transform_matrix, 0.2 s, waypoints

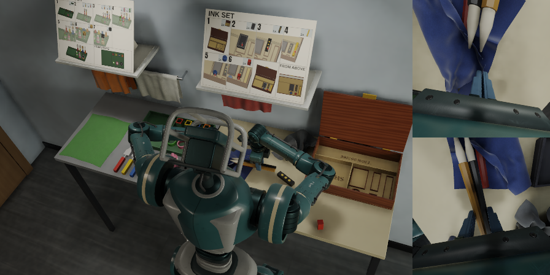R 435 -9 61, 0 0 -100, 100 3 0, 28. L 411 184 17, 3 -1 -100, -100 0 -3, 2. Base. Camera -568 -419 1512, 56 36 -75, 39 -91 -15
right matrix: -0.028 1.000 -0.003 0.435 1.000 0.028 0.002 -0.009 0.002 -0.003 -1.000 0.061; gripper: 0.028
left matrix: 0.000 -1.000 0.029 0.411 -1.000 -0.001 -0.008 0.184 0.008 -0.029 -1.000 0.017; gripper: 0.002
base: 0.000 0.000 0.000

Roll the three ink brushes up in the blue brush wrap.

right matrix: -0.028 1.000 -0.003 0.435 1.000 0.028 0.002 -0.009 0.002 -0.003 -1.000 0.062; gripper: 0.022
left matrix: 0.000 -1.000 0.029 0.418 -1.000 0.000 -0.009 0.188 0.009 -0.029 -1.000 0.030; gripper: 0.005
